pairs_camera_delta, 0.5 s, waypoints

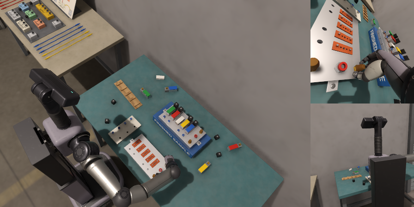R 68 359 1447, -4 52 85, -8 -85 52, 15, tips 13 20 104, 13 59 105, 5 36 62, -9 34 55. Base. Camera 2323, 4 -51 -86

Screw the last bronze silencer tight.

position x=+1 y=-2 z=+0 rotation rx=+3.1 ry=-37.1 rz=-62.4 grip=-1 thumb thumb_x=+0 thumb_y=+0 thumb_z=+0 index index_x=+0 index_y=+0 index_z=+0 middle middle_x=+0 middle_y=+1 middle_z=+2 ring ring_x=+0 ring_y=+0 ring_z=+0 | base forward=+0 left=+0 turn_left=+0.0
